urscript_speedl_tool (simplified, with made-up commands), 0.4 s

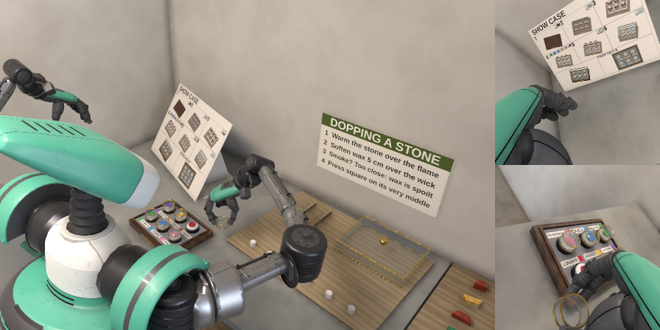R -62 831 1015, 0 100 0, -98 0 21, 32, tips 14 23 124, 24 69 125, 6 70 125, -10 43 56, -22 42 51. L -511 607 1164, 0 100 0, -59 0 -81, 96, tips 15 12 123, 21 -106 124, 4 -106 125, -13 -107 122, -28 -104 102. Base. Camera 932, 1 53 85, 100 -1 0

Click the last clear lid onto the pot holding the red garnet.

right: speedl(in_tool([-0.043, 0.198, 0.023, 0.00, 0.00, -0.37]), a=5)
right: rq_move(209)
right: set_thumb([0.000, 0.000, 0.000])
right: set_index([0.000, 0.000, 0.000])
right: set_middle([0.000, 0.000, 0.000])
right: set_ring([0.000, 0.000, 0.000])
right: set_little([0.000, 0.000, 0.000])
left: speedl(in_tool([0.000, 0.000, 0.000, 0.00, 0.00, 0.00]), a=5)
left: rq_move(0)
left: set_thumb([0.000, 0.000, 0.000])
left: set_index([0.000, 0.000, 0.000])
left: set_middle([0.000, 0.000, 0.000])
left: set_ring([0.000, 0.000, 0.000])
left: set_little([0.000, 0.000, 0.000])
set_base([0.000, 0.000, 0.000])
